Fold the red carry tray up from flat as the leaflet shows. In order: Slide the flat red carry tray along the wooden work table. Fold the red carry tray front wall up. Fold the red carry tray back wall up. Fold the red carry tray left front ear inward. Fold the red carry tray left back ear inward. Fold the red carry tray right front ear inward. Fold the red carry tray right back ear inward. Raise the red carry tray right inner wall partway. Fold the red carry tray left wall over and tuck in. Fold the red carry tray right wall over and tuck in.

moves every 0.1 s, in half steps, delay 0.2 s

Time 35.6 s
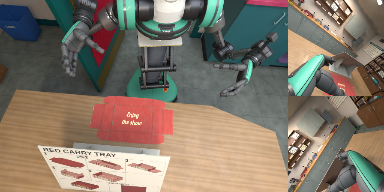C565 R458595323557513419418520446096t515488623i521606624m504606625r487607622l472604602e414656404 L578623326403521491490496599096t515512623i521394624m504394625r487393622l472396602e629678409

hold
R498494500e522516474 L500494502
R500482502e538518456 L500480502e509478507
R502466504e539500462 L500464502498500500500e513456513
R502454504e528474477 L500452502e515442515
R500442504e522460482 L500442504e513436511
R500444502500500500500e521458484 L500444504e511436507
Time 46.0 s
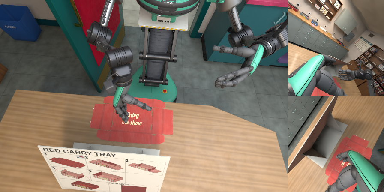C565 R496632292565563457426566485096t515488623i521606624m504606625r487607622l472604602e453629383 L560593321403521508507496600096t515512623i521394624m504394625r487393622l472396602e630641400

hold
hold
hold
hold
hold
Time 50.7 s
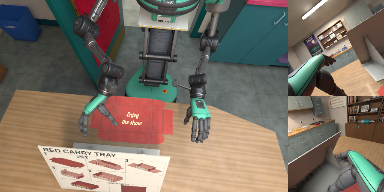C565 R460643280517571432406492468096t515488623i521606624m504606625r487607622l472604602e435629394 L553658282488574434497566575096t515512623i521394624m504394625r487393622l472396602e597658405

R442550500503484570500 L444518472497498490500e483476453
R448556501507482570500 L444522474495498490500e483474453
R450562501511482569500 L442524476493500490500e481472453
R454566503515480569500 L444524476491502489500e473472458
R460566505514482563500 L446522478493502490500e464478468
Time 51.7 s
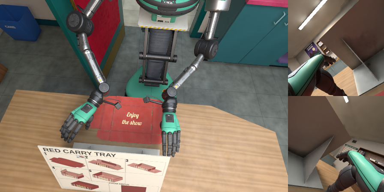C565 R433666280459564435470423443096t515488623i521606624m504606625r487607622l472604602e429629400 L528667269500569428505572569096t515512623i521394624m504394625r487393622l472396602e586648386

hold
hold
L500498502
R506506498 L510506501
R512520493 L526522498
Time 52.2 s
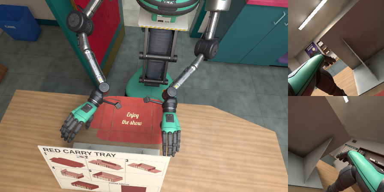C565 R433666280459564435469423444096t515488623i521606624m504606625r487607622l472604602e429629400 L528667270500569428505572569096t515512623i521394624m504394625r487393622l472396602e586648386

R517532489502500500500 L536536496
R517534487 L540538495
R515534491 L532538498
R508536499 L516538503
R502534504 L504534506
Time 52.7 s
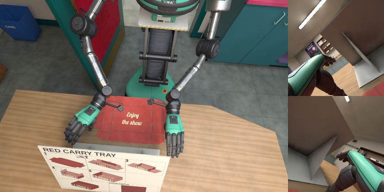C565 R436671278459565436469424443096t515488623i521606624m504606625r487607622l472604602e433631398 L534673269500569428505572569096t515512623i521394624m504394625r487393622l472396602e589649388

R498526506 L498526506
R498518506 L500514504
hold
Rt500494498 L500508498t500503499
Rt500492498
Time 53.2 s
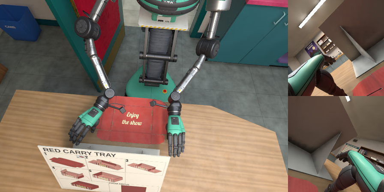C565 R437677279459565435469424443096t516493624i521606624m504606625r487607622l472604602e436634397 L537679270500569428505572569096t515510624i521394624m504394625r487393622l472396602e589650389

Rt500491497 Lt500505499
R506510502t500490497 L498506500
R524504506t500489496 L493504509t501506498
R533500508t500487496 L491504513t501507498
R525502508t502487495 Lt502508497
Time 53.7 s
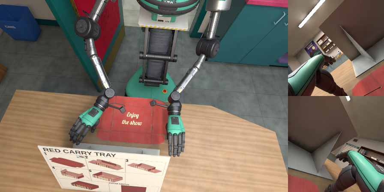C565 R438677279459565436469424443096t515494625i521606624m504606625r487607622l472604602e436634397 L536680270500569428505572569096t515508624i521394624m504394625r487393622l472396602e589650389

Rt503488496 Lt502509497
L498504500t502510497
R502506500
Rt504490496 Lt502509497
Rt504490496 B499504500
